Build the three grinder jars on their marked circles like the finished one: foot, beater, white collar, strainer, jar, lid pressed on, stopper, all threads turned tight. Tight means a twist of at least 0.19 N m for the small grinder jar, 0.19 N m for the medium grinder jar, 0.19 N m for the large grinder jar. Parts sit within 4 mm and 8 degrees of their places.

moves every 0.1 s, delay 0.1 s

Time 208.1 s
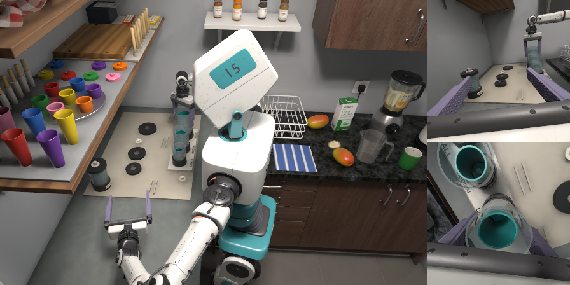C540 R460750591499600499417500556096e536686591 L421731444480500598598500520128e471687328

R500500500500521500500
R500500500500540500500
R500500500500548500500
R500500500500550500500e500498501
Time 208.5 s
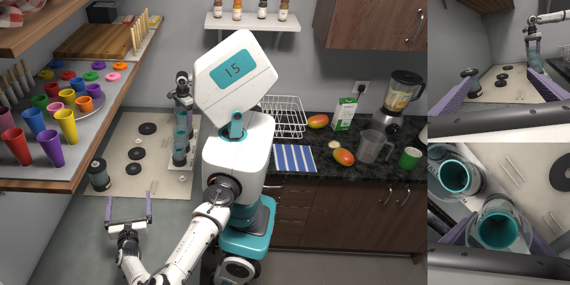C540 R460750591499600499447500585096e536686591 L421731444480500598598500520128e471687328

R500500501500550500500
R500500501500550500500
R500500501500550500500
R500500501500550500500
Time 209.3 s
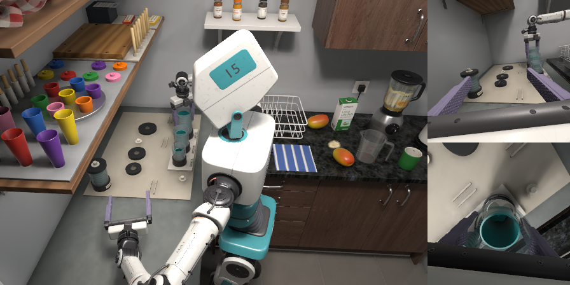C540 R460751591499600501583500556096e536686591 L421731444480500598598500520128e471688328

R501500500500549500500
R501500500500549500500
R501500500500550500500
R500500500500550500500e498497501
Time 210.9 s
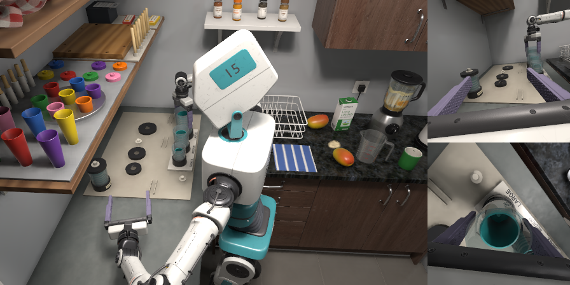C540 R460751591501600501562500421106e535686591 L421731444480500598598500520128e471687328

hold
hold
R500486500
R500470500
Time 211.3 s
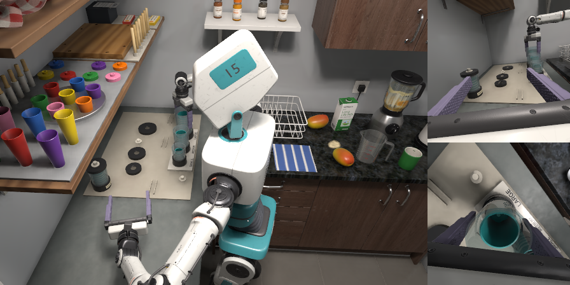C540 R460750591501600501562500421106e535686591 L421731444480500598598500520128e471687328

R500458500
R499454500
R495458501501497498500
R489466504502493497517
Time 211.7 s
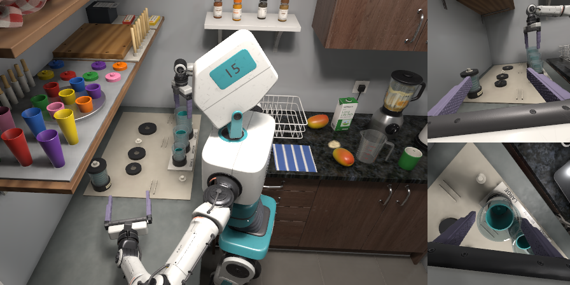C540 R460731591501600501562500422106e533682591 L421731444480500598598500520128e471687328

R478478507504489496500e467487494
R469489510505485495500
R465496511506484495500
R465501512506484495500
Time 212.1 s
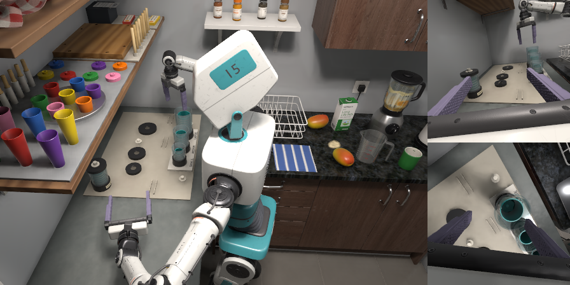C540 R449723594507600507576500435123e519677588 L421731444480500598598500520128e471688328

R465503512507484496500
R464505512507484497500
R464508513507483497500
R464511513508483497500
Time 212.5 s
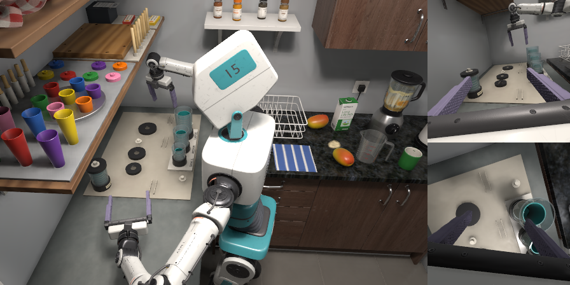C540 R433724599510598519590499455123e502675580 L421731444480500598598500520128e471688328

R464516513508484498500
R464521512508484499500
R465530512508484499500
R468537511508484500500
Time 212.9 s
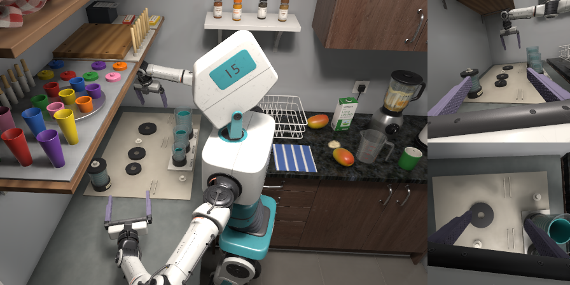C540 R418732604507595531598499479123e487676570 L421731444480500598598500520128e471688328

R473543510507485500500
R479547508507486500500
R485550506506487501500
R489549504505488501500
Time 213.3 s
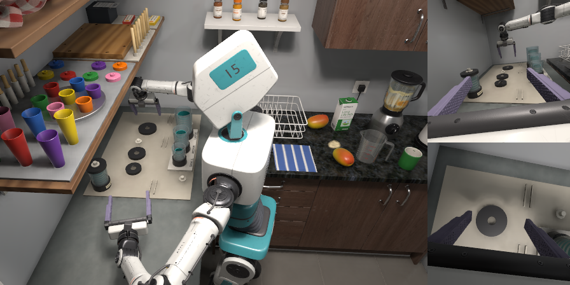C540 R407751608501591542600499501123e480685563 L421731444480500598598500520128e471688328

R494541503505491501500
R497531501503493501500
R499517501
R500505501501499501500
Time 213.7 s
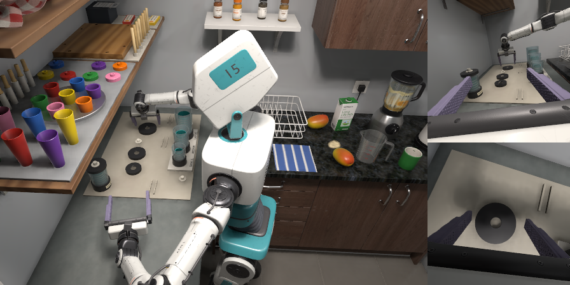C540 R405767609494588547599499513123e482694564 L421731444480500598598500520128e471688328

hold
R500500500500500500500
hold
hold
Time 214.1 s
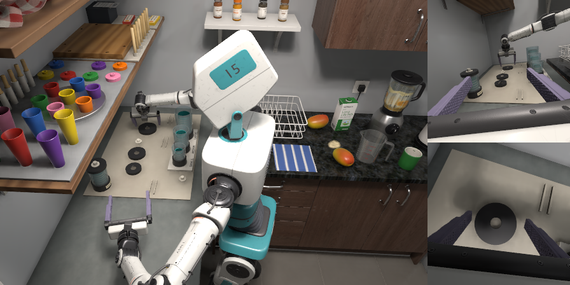C540 R405767609493588547599500514123e482694564 L421731444480500598598500520128e471688328

R498505499499499500500
R496510499499498500500
R497513499
R498512500
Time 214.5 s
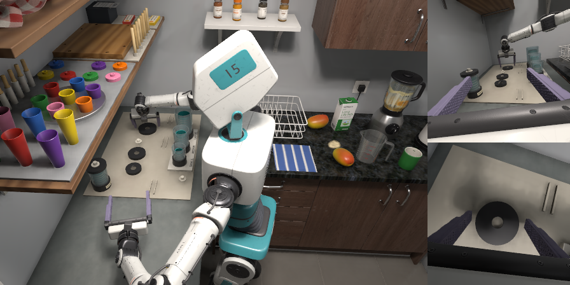C540 R404770608493588546599500515123e481696563 L421731444480500598598500520128e471688328

R499509500
R500505500500500500478
R500502500500501500500
R500501500500502500500
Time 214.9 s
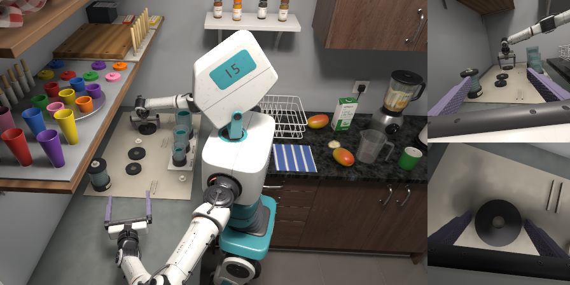C540 R404774608493588546599500515123e480698561 L421731444480500598598500520128e471688328

hold
hold
hold
hold
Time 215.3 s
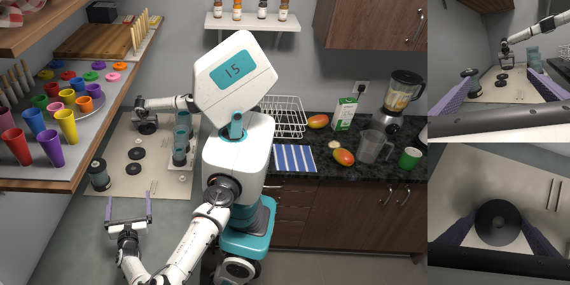C540 R403774608494588546599500514105e479698560 L421731444480500598598500520128e471688328

R500500500500500500496
hold
hold
R500485500
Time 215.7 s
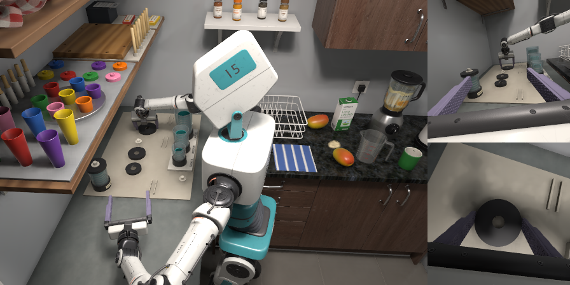C540 R403774608494588546599500514105e479698560 L421731444480500598598500520128e471688328

R501469500
R504457499
R507451498
R510449497
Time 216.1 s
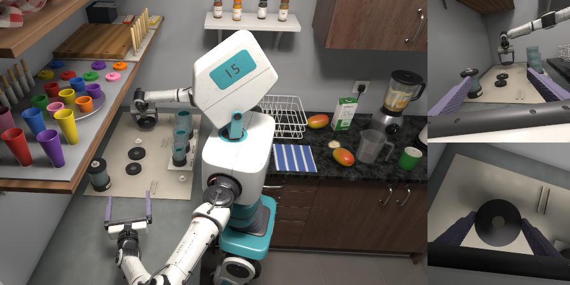C540 R404759608493588547599500514105e482692565 L421731444480500598598500520128e471688328

R515450495
R521453494
R527456492
R534462490
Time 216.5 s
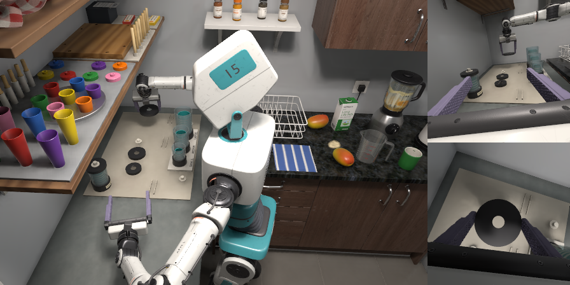C540 R412737606493588547599500514105e490681573 L421731444480500598598500520128e471688328

R539467489e533483519
R544475487
R547481485
R549486485
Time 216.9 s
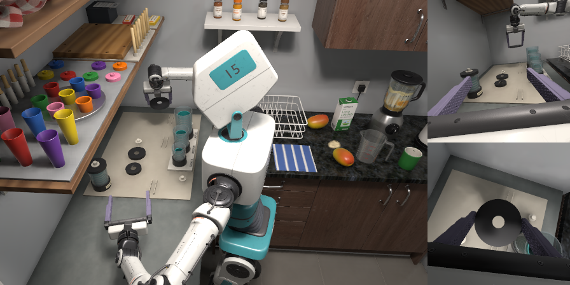C540 R430724601493588547599501514105e506674582 L421731444480500598598500520128e471688328

R550490485
R549494486
R545500486
R534508489
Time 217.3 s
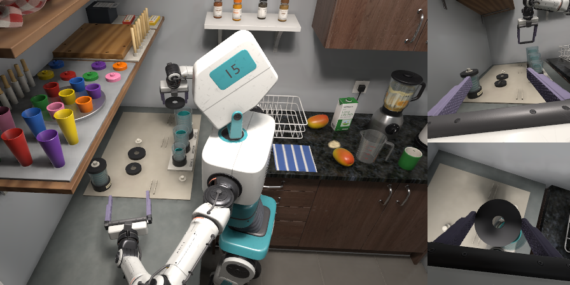C540 R452720594493588547599501514105e524675589 L421731444480500598598500520128e471688328

R521515494
R509515497
R502510499
R500504500
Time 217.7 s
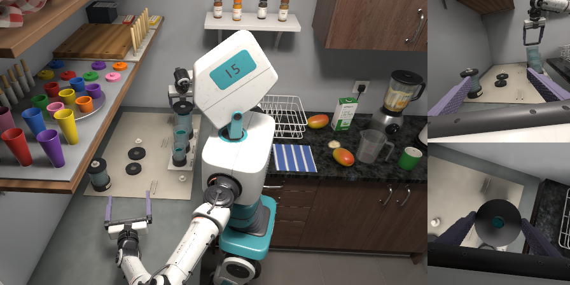C540 R460725592494588546599500514105e532678590 L421731444480500598598500520128e471688328

R500501500
hold
hold
R500504500
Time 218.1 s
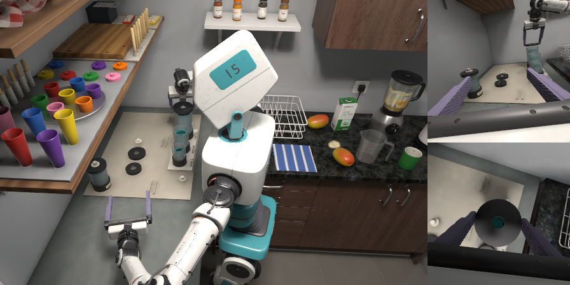C540 R460725592494588546599500514105e532678590 L421731444480500598598500520128e471688328

R501508500
R501510500
R500510500
R500509500
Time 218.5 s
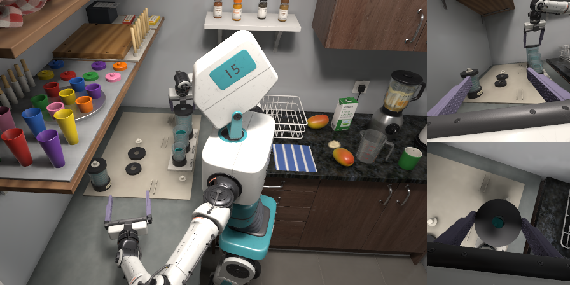C540 R460729592494588546599500514105e533679590 L421731444480500598598500520128e471688328

R500507500
R500504500
hold
hold
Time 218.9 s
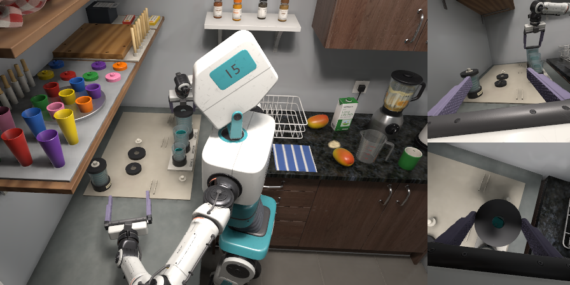C540 R460731592494588547599500514105e533680591 L421731444480500598598500520128e471688328

R500503500499500500510
hold
hold
hold
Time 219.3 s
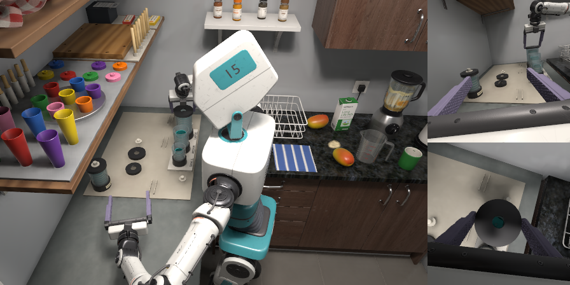C540 R460731592494588546599500514105e533680591 L421731444480500598598500520128e471688328

hold
hold
R500494499e498494499
R500484499
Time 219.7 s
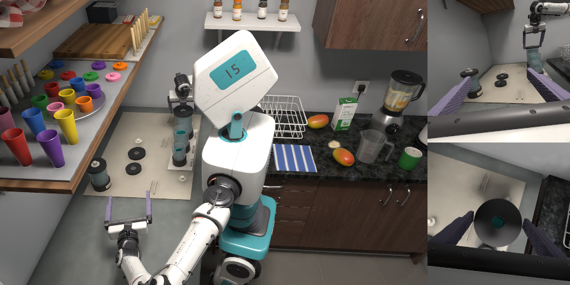C540 R460731592494589546599500514115e533680591 L421731444480500598598500520128e471688328

R500483499497500499500
R500493499490500499500
R500500499485500499460
R500502499484500498460
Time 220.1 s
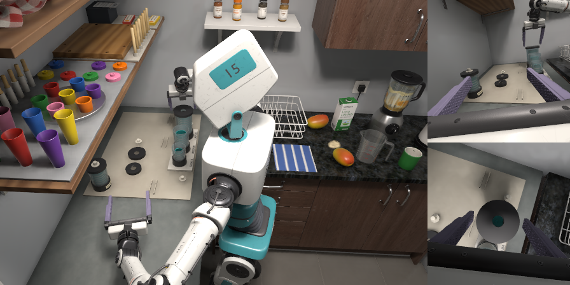C540 R460726592495593537599500514115e533678590 L421731444480500598598500520128e471687328

R500502498485500498460
R500502498485500498500
R500501498485500498500
R500501498485500498460
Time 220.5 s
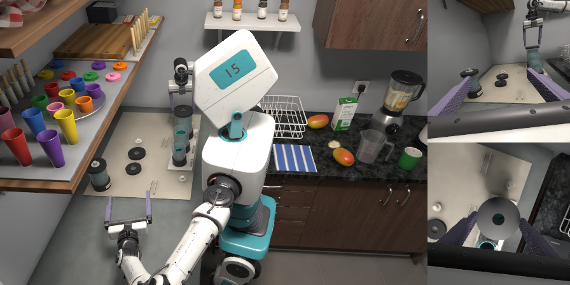C540 R460727591498599513599500514087e534678590 L421731444480500598598500520128e471687328

R500502499488500499463
hold
R501501500
R500501500
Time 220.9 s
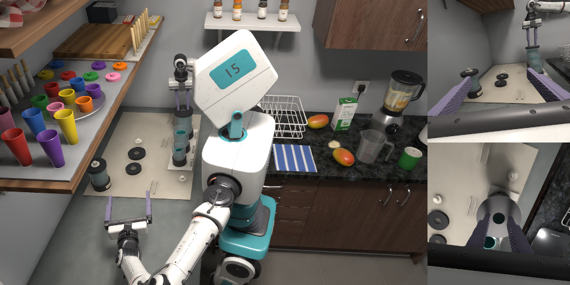C540 R460728590500600499599500514040e533678590 L421731444480500598598500520128e471687328

R500501500
hold
hold
R500504500
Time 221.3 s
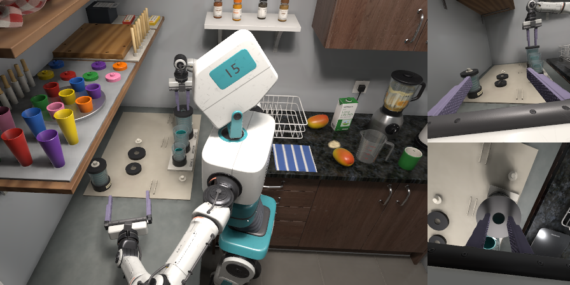C540 R460728590500600500599500514040e533679590 L421731444480500598598500520128e471687328

R500508500
R500511500
R500515500500500499500
R500519500
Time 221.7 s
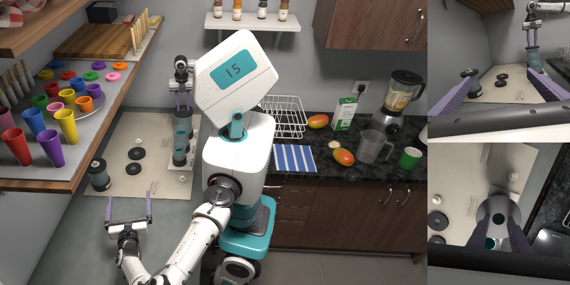C540 R460729590499600501599501514040e534679591 L421730443480500598598500520128e471687328

R500522500
R500523500
hold
hold
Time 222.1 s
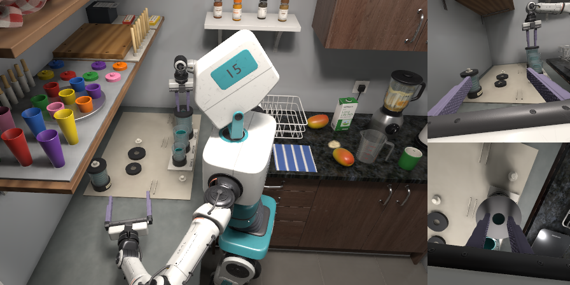C540 R460729590500600501599500514040e533679591 L421730443480500598598500520128e471687328

R500509500
R498495499
R489484493
R477476485500500501540
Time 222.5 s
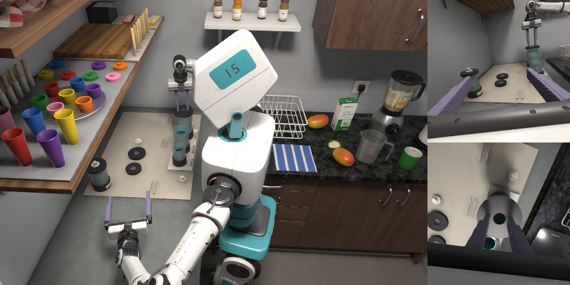C540 R459728590501600500599499514040e532679590 L421731444480500598598500520128e471688328

R464483477500500501540e465487493
R456494474500500500540e458487489 Le501501499
R453502472500500500540
R453505471500500500540
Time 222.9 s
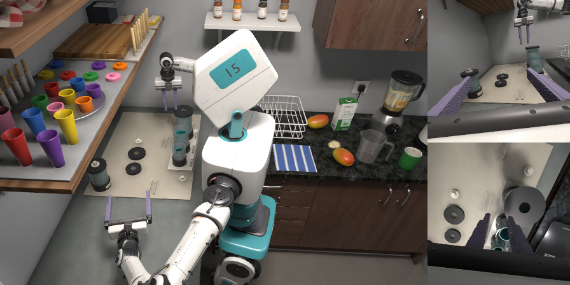C540 R443722580501600500599499514047e517674587 L421731444480500598598500520128e471688328

R454507471500500500540
R455511472501500501530
R456516473
R458522475500500501500
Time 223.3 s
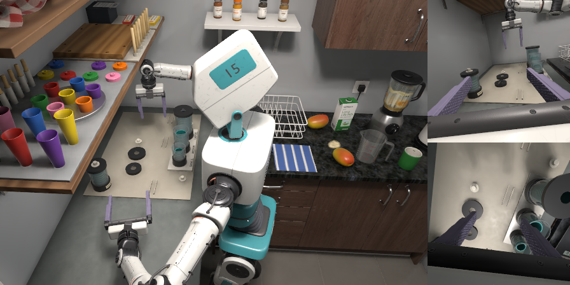C540 R422726566501600500599499514109e497673577 L421731444480500598598500520128e471688328

R461529477
R465536479
R471542483
R477547487
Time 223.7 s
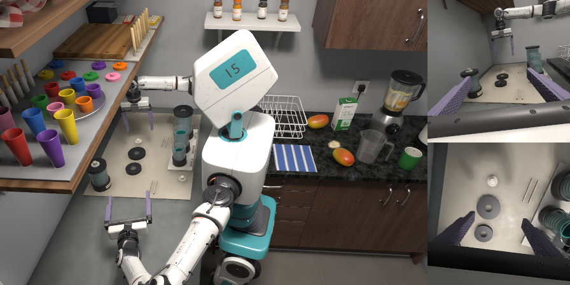C540 R406740556501600500599499514109e482677564 L421731444480500598598500520128e471688328

R483550492
R489550495
R494543497
R498533499
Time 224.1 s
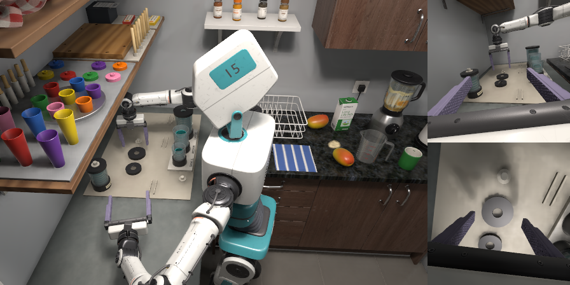C540 R400761552501600500599499514109e475688555 L421731444480500598598500520128e471688328

R499518500
R499506501
R500500500
hold
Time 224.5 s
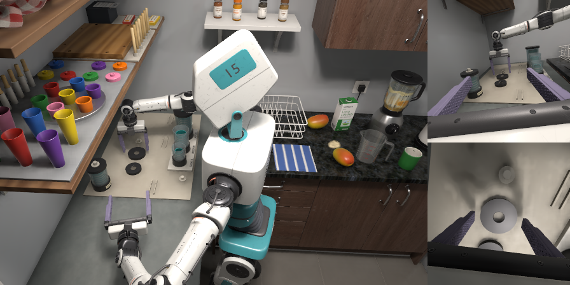C540 R399768552500600500599500514109e474692553 L421731444480500598598500520128e471688328

hold
R500506500500499500500
R500512500500498500500
R500513500500498500500
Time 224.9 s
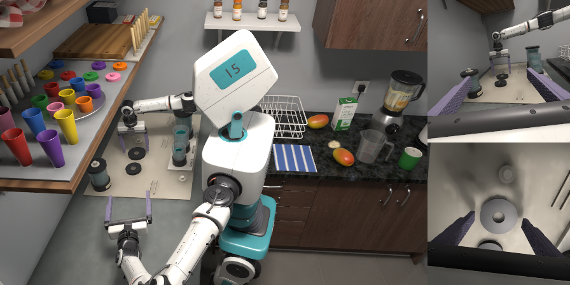C540 R399770552500600500599500515109e474693553 L421731444480500598598500520128e471688328

R500512500
R500509500
R500506500500500500477
R500502500500501500500
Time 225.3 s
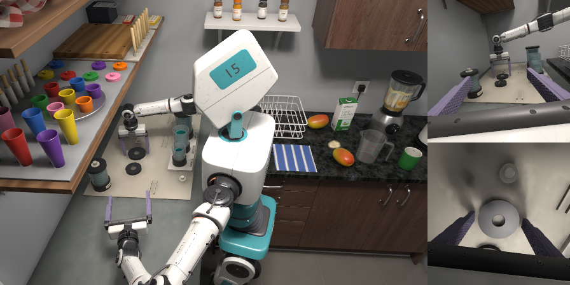C540 R399774552500600500599500516109e474695552 L421731444480500598598500520128e471688328

R500501500500502500500
hold
R500500500500501500500
hold
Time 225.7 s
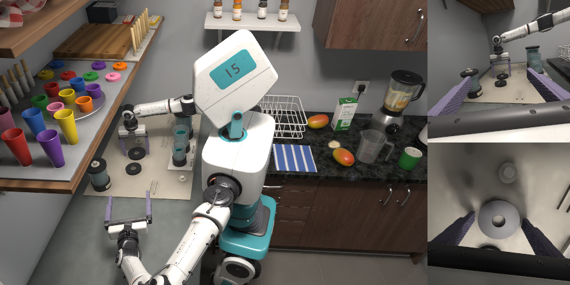C540 R399775552500600500599500514109e473696552 L421731444480500598598500520128e471688328

hold
hold
hold
R501484500500498500500
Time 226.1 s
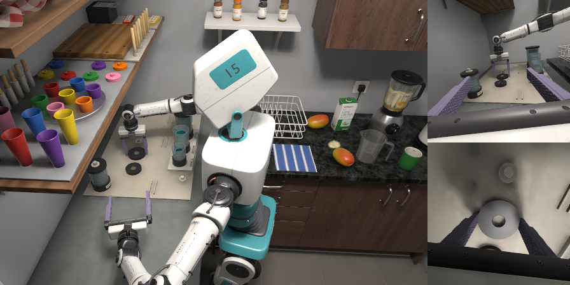C540 R399775552500600500599500514091e473696552 L421731444480500598598500520128e471688328

R502468500500496500500
R507456501500493500500
R514451502500490500500
R523452503500488500500
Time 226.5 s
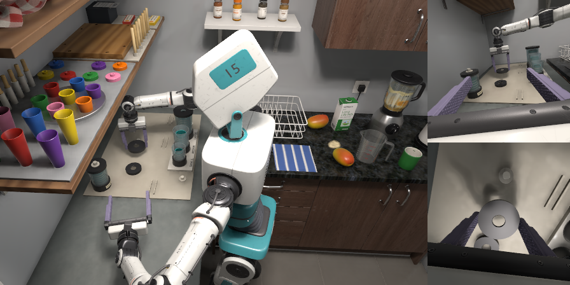C540 R402760552500600500598500522091e476690557 L421731444480500598598500520128e471688328

R532456504500487499500
R539462505499485499500
R544468505499484499500
R548474506499483499500
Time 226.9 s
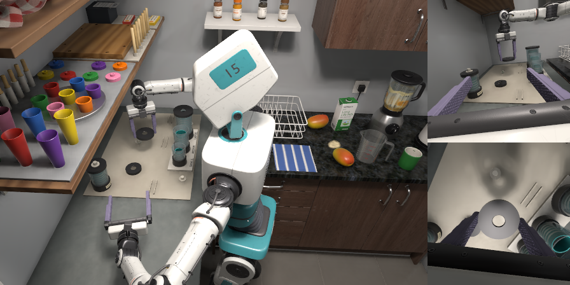C540 R416741554499600501591501542091e488680571 L421731444480500598598500520128e471688328

R550479506500482498500e540491525
R552483507500481498500e541493522
R553486507499481498500e544497520
R553490507499482499500
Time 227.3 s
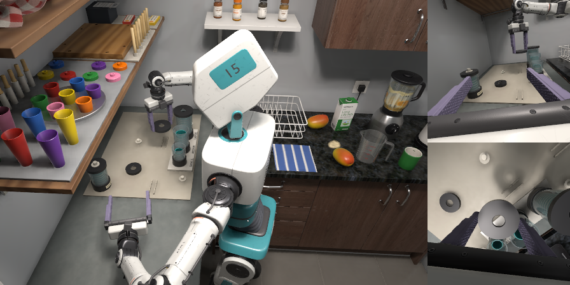C540 R439732558499600501575500566091e506677583 L421731444480500598598500520128e471688328

R550496506500483499500
R537505504500486499500
R523513503499491498500
R511513502499496498500
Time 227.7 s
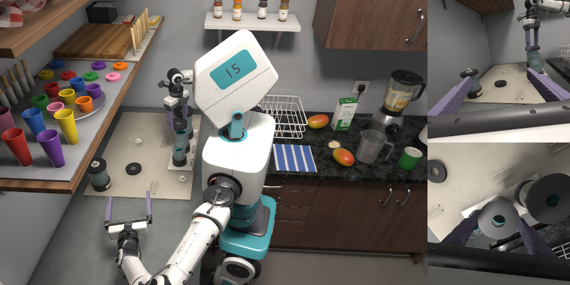C540 R458732560499600501558500581091e524678589 L421730444480500598598500520128e471688328

R503509500
R500505500500499500500
hold
R500500500
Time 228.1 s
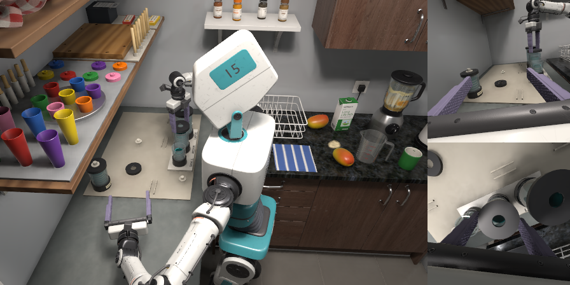C540 R459735561501600500556499583091e527680590 L421731444480500598598500520128e471688328

hold
R500500500
R500504500
R500508500
